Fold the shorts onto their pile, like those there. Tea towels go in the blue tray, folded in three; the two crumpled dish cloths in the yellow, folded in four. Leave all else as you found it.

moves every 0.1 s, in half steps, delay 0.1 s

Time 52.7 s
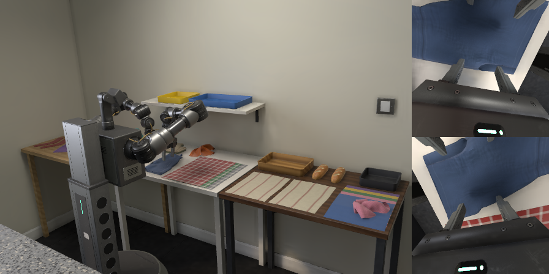C517 R433695798486599510558500582070e485610750 L410695814514599490442500418070e356611860

hold
R500512500 L502512499
R503526501501500502500 L504526498499500498500
R503540501 L507540496
R505544502504500503500 L510544497498500496500
R503542501 L509542495
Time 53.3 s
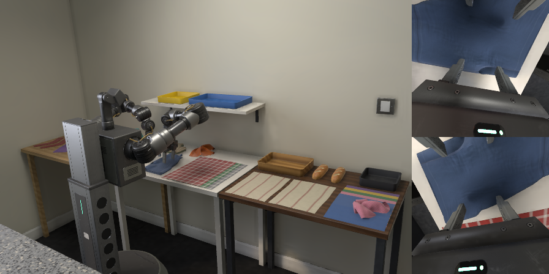C517 R433700799485598510558500582070e486614751 L411700814514598490442500419070e357615861

R502532499 L505534497
R500518500
L500506500
R500502500
hold
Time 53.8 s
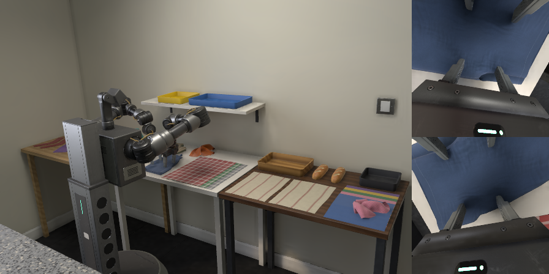C517 R434706799485598511558500582070e488619752 L412706814516598489442500419070e359620862

hold
L500502500
R500502500 L502504499
R498506501 L502506499
R498508501 L501506497
R498506501 L499506498
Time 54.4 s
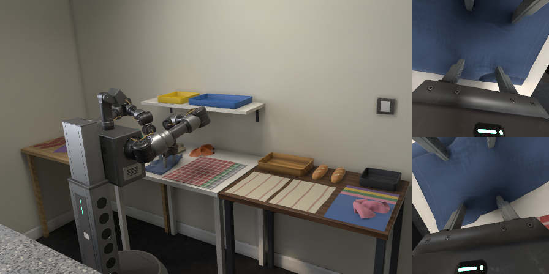C517 R433707799485598511558499582070e488620752 L412706814516598489442500418070e360621862

R498506501 L499506498
R498506501 L500506500
R498508501 L502506499
R498506501 L502506499
R498506501 L502506499
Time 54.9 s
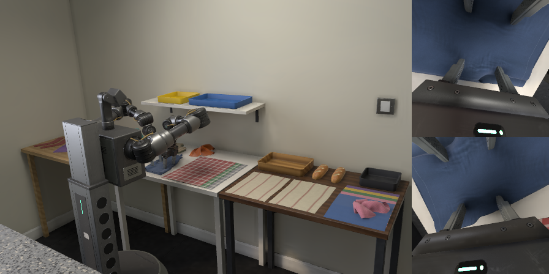C517 R433708799485598511558500582070e488621753 L412708813516598489442500419070e360622862

R498508501 L502506499
hold
R500506500
hold
R500506500501500502494 L500506500500500500493
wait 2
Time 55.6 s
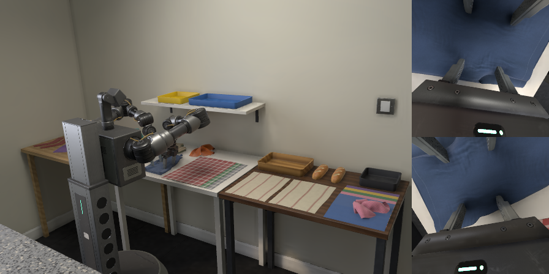C517 R433708799485598511558500582070e488621753 L413708813516598490442501418066e361622862

L501504502
hold
hold
R500506500500500500494 L500506500498498501495
hold
